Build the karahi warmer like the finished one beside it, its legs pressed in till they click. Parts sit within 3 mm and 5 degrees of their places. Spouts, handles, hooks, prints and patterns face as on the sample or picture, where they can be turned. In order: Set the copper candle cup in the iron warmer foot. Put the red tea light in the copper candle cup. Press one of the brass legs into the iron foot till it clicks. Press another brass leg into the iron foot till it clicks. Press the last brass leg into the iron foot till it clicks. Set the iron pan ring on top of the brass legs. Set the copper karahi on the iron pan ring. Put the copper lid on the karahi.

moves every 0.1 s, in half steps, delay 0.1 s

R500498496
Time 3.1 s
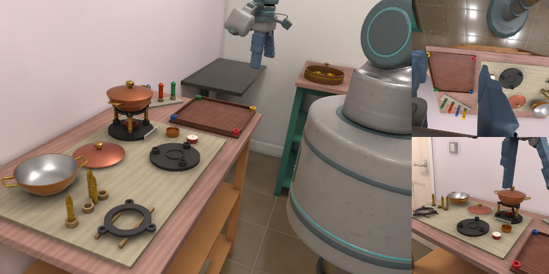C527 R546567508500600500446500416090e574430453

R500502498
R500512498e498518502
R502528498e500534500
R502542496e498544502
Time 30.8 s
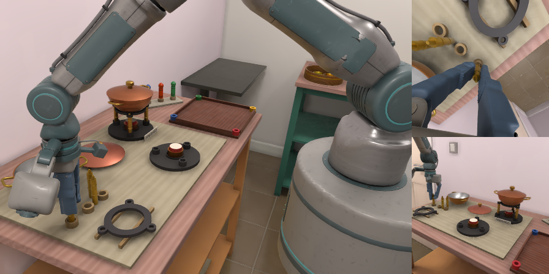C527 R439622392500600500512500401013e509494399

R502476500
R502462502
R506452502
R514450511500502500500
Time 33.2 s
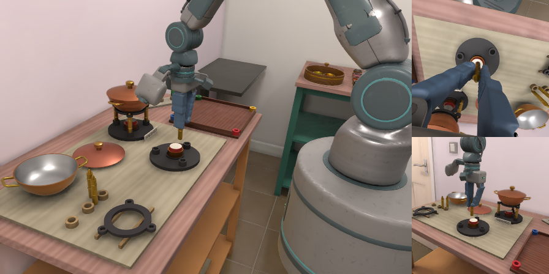C527 R493605472500600499452499412013e543467441

R518526549502508500500
R509522524
R504514508502502500500
R500508500
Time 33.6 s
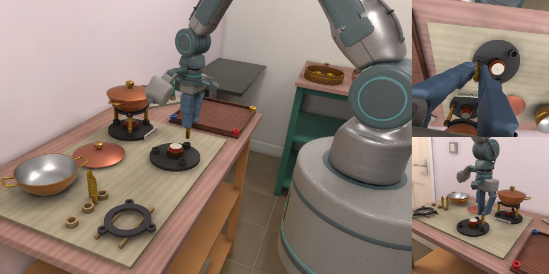C527 R497611484500600500446499416013e542471449

hold
hold
R500498498
hold
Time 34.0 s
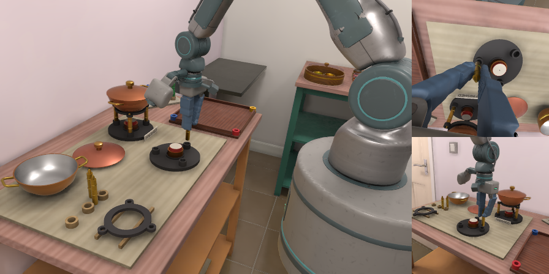C527 R497612484500600500446500416013e542472449

hold
hold
R502496498
hold
R500496496
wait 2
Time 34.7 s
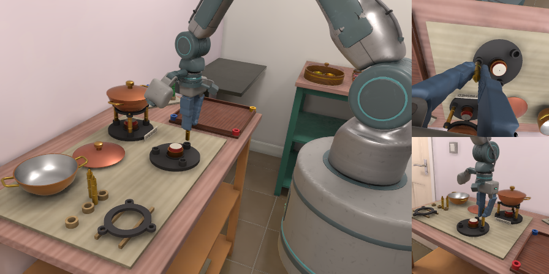C527 R496612484500600500446500416013e542472449

R502498498
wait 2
R502504496
R502510496
R502516496
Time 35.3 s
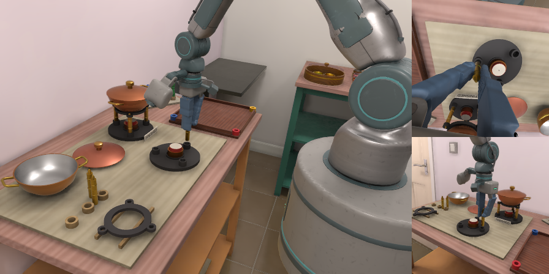C527 R496613483500600500446500416013e541472449

R502520498
R502524498
R502524498
R502518498
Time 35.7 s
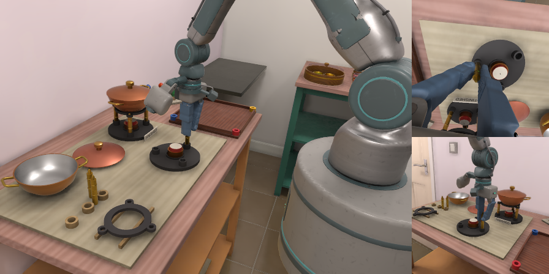C527 R497618483500600500446500416013e539475451

R502514498
hold
hold
R502504498
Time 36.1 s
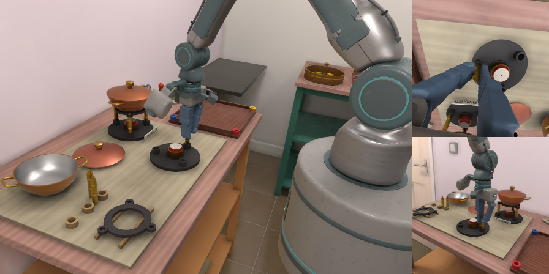C527 R496619483500600500445500416013e538476451

R502496498
R502492498
R502490498
hold
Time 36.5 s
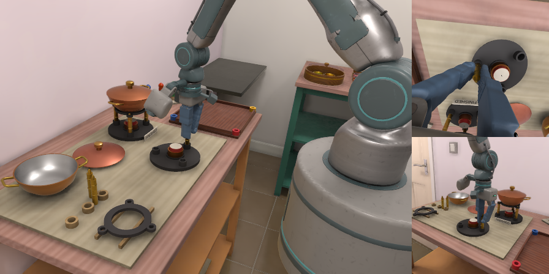C527 R497619483500600500446500416013e539475451

hold
hold
R502490498500500500516
hold
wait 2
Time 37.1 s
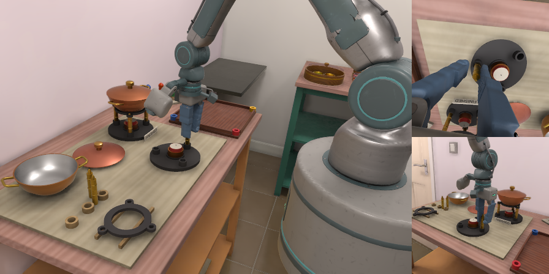C527 R497618483500600500445500416029e539475451

R500494498
R500484498
R500468496
R500452496
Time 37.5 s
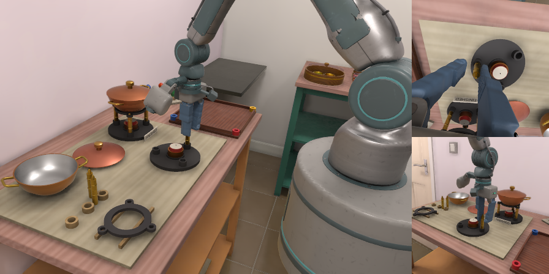C527 R496616483500600500445500416029e540474450

R496448490
R491456484
R478466467500502498500
R462472446498504498500
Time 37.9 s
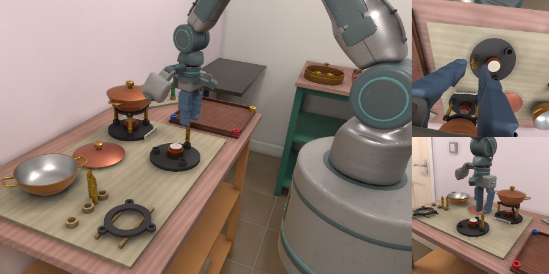C527 R495606481500600500445500416029e544469446

R447478427500506500500
R440482417500506502500
R436486411500506500500
R434490409498506500500
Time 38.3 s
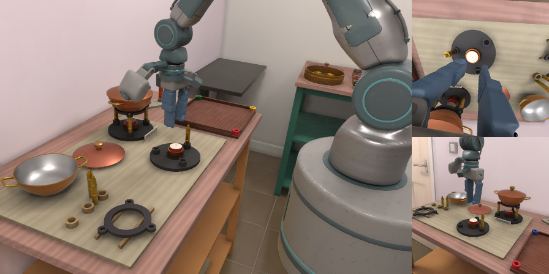C527 R481602463501600501441501419029e539467435

R434494407498506502500
R436494409498506502500
R436496409500506500500
R434498409500506500500
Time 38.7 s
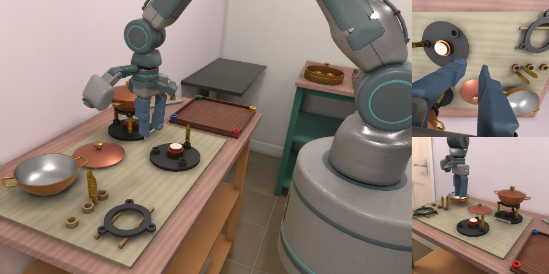C527 R467601443501600501437501422029e531470425

R434500409498506502500
R436504411498506502500
R438506413498506502500
R440510415498506502500
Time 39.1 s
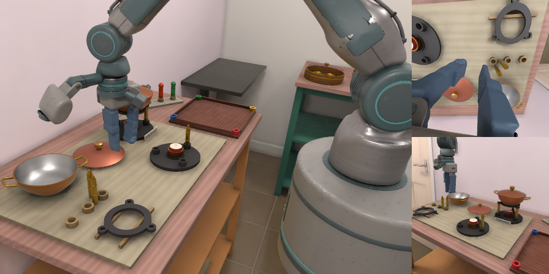C527 R454602426501600501434501425029e525474417

R449514428498504502500
R463520444500504502500
R478520467
R491518486
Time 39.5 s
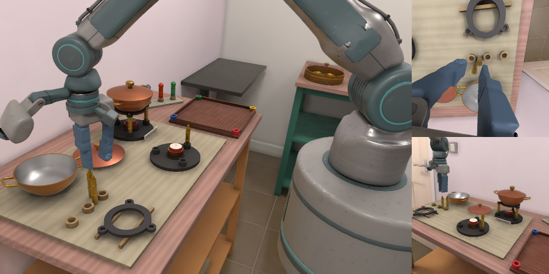C527 R444606412501600501431501427029e518481410

R498512498
hold
R504500500
R504498500
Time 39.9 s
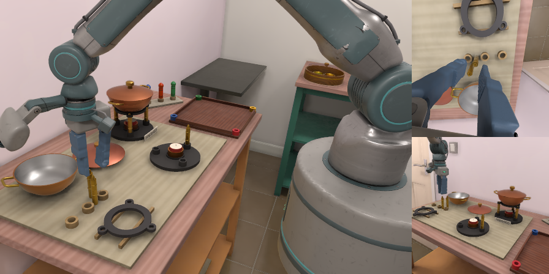C527 R443609411500600500432501427029e516484409

hold
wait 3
R504498504
hold
hold
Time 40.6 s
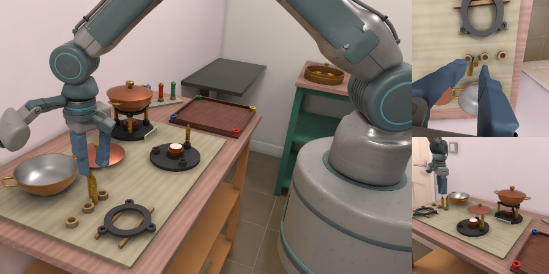C527 R443609411500600500432500427029e516484409

R502496500
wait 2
R504504500
R506512500498500500500
R508524500
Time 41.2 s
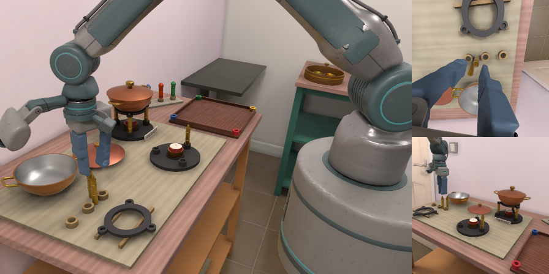C527 R443610411500600500432500427029e515484409

R506534502
R506540502
R504540502
R504530502
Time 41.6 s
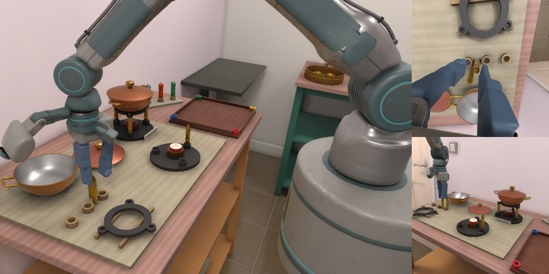C527 R444618411501600499432500427029e512489410

R504516502
R504504500
R504500500
hold
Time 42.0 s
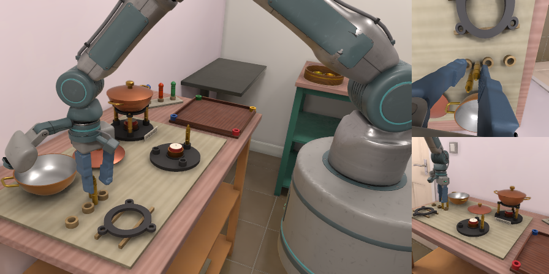C527 R444622411500600499432500427029e511490410

hold
R502496500500500500471
hold
hold
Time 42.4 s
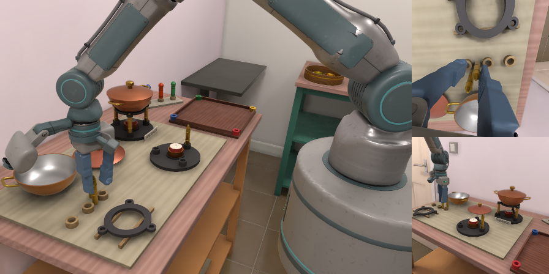C527 R444622411500600499432500427023e511490410

hold
hold
R504488500
R504478500
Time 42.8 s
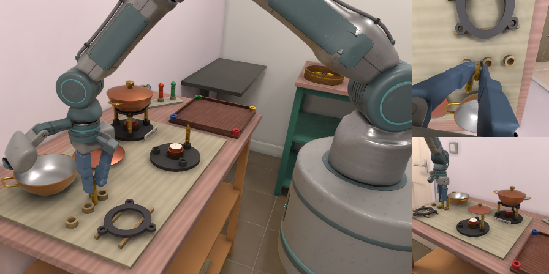C527 R444621411501600499432500427013e512490410

R508464502
R518456507
R539456516
R561460527
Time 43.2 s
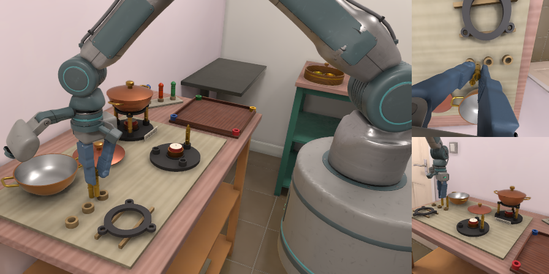C527 R448614413500600499432500427013e516483410

R578466542
R588472552
R589478558
R587482562
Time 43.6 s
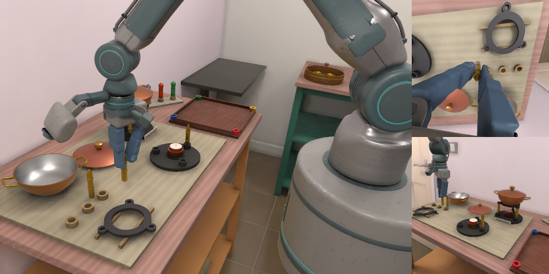C527 R465608423500600499432499427013e527472416

R583486568
R579488574
R574492580
R570496581
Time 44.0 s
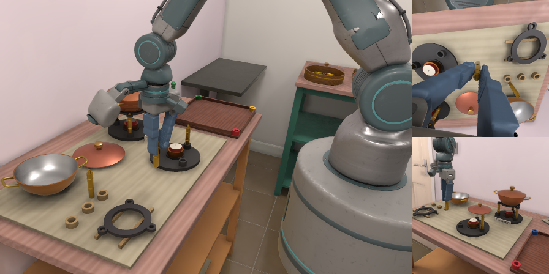C527 R482606439500600499432499427013e537465424

R562502583
R554508579
R539516564
R524520545
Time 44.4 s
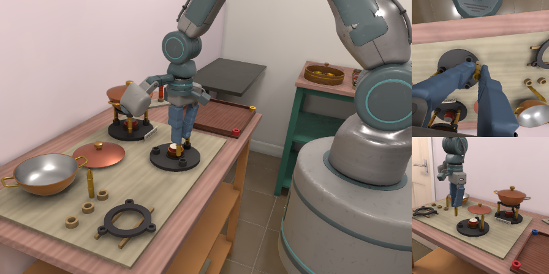C527 R493608455500600499432499427013e541465433

R513520523
R504516508
R502508500
hold
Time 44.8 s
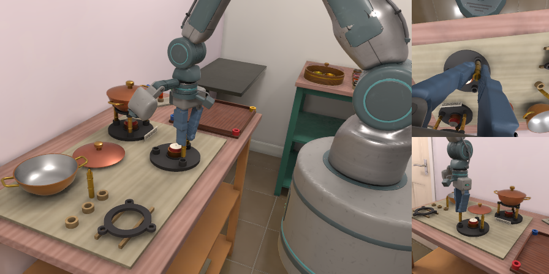C527 R494612458501600499432500427013e540467435

R502498500
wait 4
R502498498
R500498496
hold
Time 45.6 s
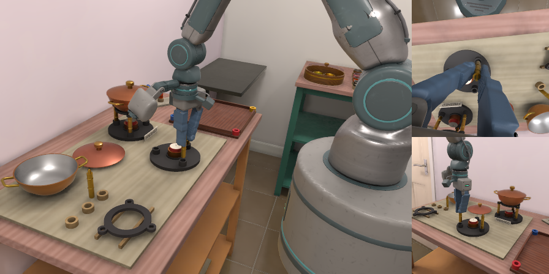C527 R495612458500600499432500427013e539467436

hold
hold
R502504500
R502512500
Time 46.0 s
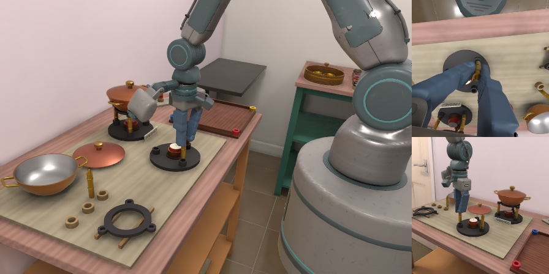C527 R494613457501600499432500427013e539467436

R502518500
R502522500
R502524498
R502522498
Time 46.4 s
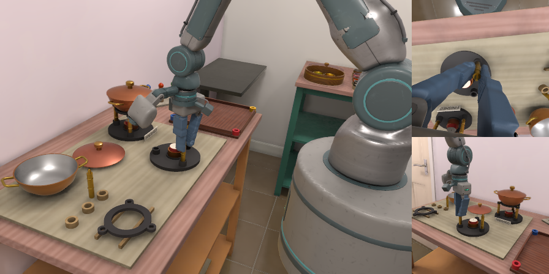C527 R494617458501600499432500427013e537470437

R502518500
R502516498
R502518498
hold
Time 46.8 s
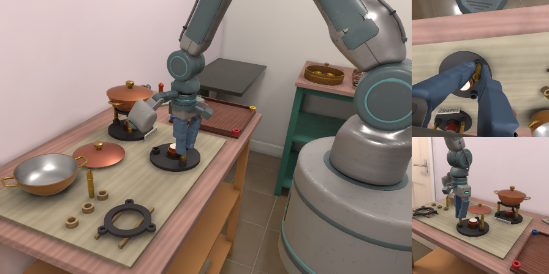C527 R494619458500600500432500427013e535471438

hold
hold
R502504498
R502496500
R502492500
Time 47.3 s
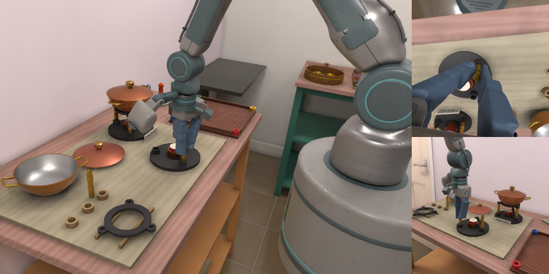C527 R494619458500600500432500427013e535472438

R502490500
hold
hold
hold
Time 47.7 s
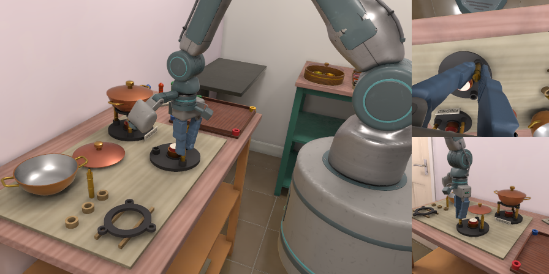C527 R494619458500600499432500427013e535471438

R502492500500500500516
hold
hold
hold
hold
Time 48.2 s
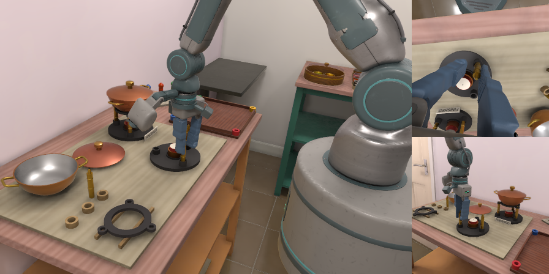C527 R494618458500600499432500427029e535471438

hold
R502494498
R502482498
R500466496
R500450496
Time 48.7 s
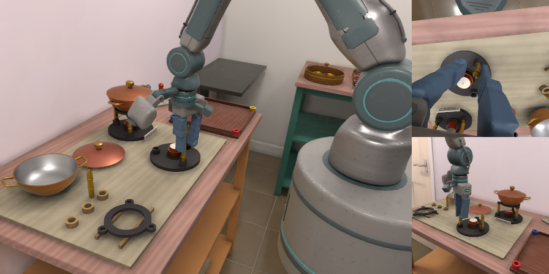C527 R494615458500600499432500427029e537469436

R494446494
R485452487
R467462474
R446470457
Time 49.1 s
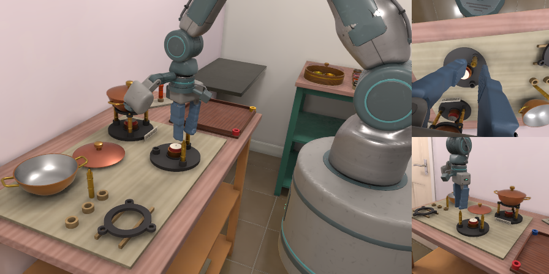C527 R490605455500600499432500427029e541464432

R427478443
R415484434
R411488432
R411492432
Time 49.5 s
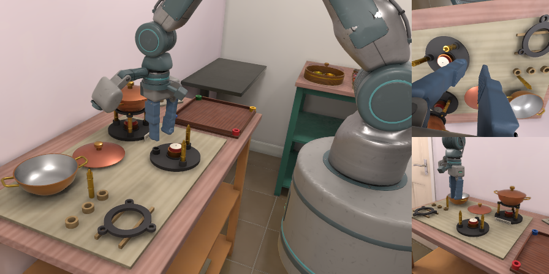C527 R472602442501600500432501427029e534467424

R413496430
R413500432
R413504434
R415508436500498504500
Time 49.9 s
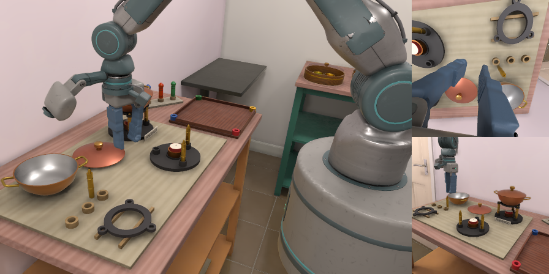C527 R453602427501600500431501427029e524475417

R425514444
R444520457
R465524472
R486522489
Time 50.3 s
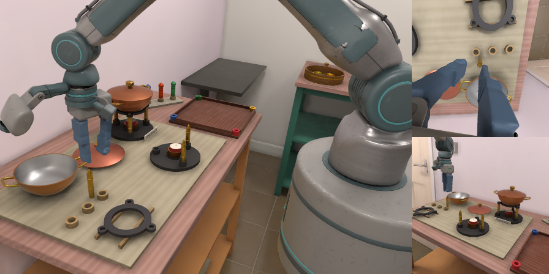C527 R441606418501600500432501427029e517483413

R498514498
R504506500
hold
hold
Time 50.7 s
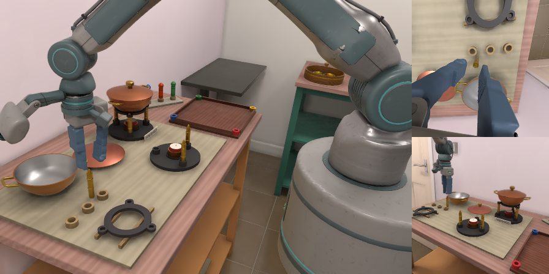C527 R439609417500600500432500427029e514486412

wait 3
R502496502
hold
R504496502
R504498502
hold
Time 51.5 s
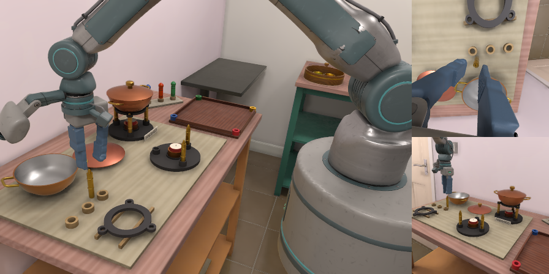C527 R439609417500600500432500427029e515486412

hold
R502504500
R504512500500502500500
R504526502
R506536504
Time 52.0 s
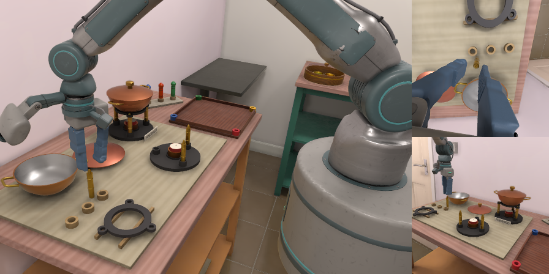C527 R439610417500600500432500427029e514487412

R506542504
R504538502
R504528500
R504518500
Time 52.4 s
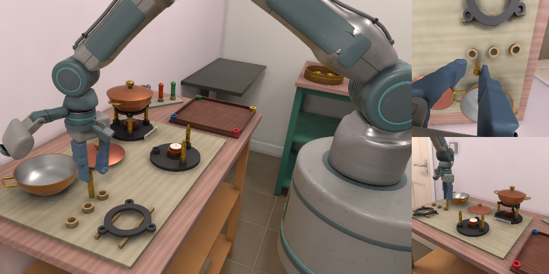C527 R440620418500600500431500427029e510492413

R504506502
hold
hold
hold
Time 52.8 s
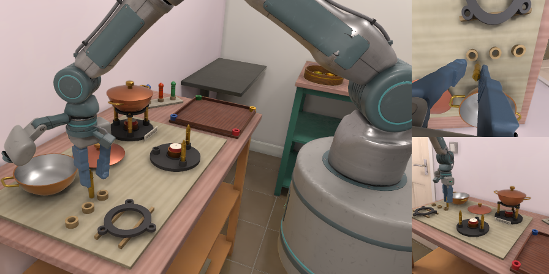C527 R440622418500600500431500427029e510493413

R502498500500500500471
hold
hold
hold
R504496500
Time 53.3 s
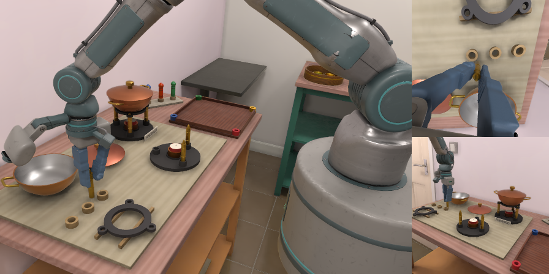C527 R440622418500600500431500427013e510493413

hold
R502490500
R502482500
R506468504
R510456510
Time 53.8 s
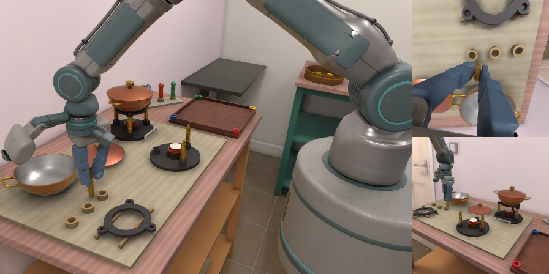C527 R440620418500600500431500427013e511491413

R519452529500502500500
R534456554500506500500
R546462576500508500500
R554468589500508498500
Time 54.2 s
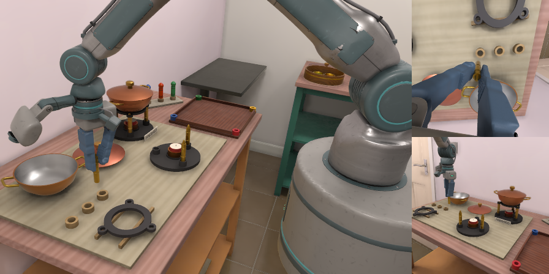C527 R445611426499600500429499429013e518483418

R558476593500508498500
R560482595500508500500
R560488595502510500500
R560490595502510498500
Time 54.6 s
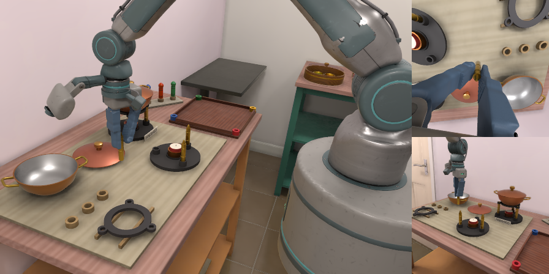C527 R457607446499600499425499434013e525477429

R560496593502508498500
R558500591502508500500
R550508578500506500500
R537516560500504498500
